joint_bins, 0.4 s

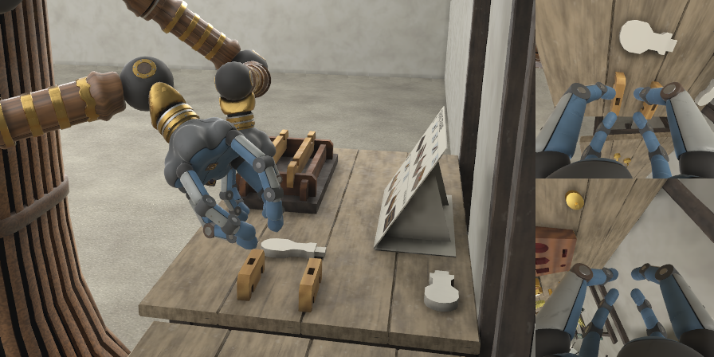R joints 93 64 -95 126 18 -74 54, 672 -580 1125, 71 -41 -58, 58 -14 81, 40, tips 0 -30 179, 30 0 179, 0 30 178, -30 0 178. L joints 32 53 -97 118 44 -92 -41, 534 -48 929, 19 -13 -97, 56 83 0, 52, tips 0 36 179, 36 0 179, 0 -36 179, -36 0 179. Torso joints 445. Base. Camera 883 -1448 1500, -21 92 -33, 97 22 0

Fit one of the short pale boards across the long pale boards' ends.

128 128 128 129 128 128 128 52 128 128 128 128 128 128 128 128 128 128 128 128 73 133 145 63 162 126 93 68 128 128 128 128 128 128 128 128 128 128 128 128 128 128 128 128
